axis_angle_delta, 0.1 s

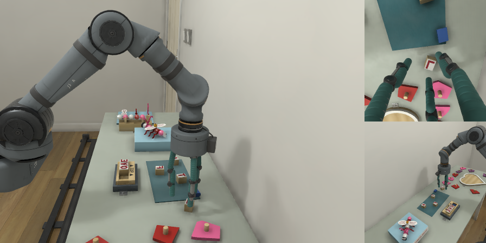R 567 -84 49, -1 0 -100, 79 62 0, 63. Camera 419 -780 508, 17 93 -32, 99 -16 5

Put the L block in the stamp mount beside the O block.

position: 0.0 0.0 -1.2; rotation: -0.09 -0.14 -0.99 0.3; gripper: 5.3
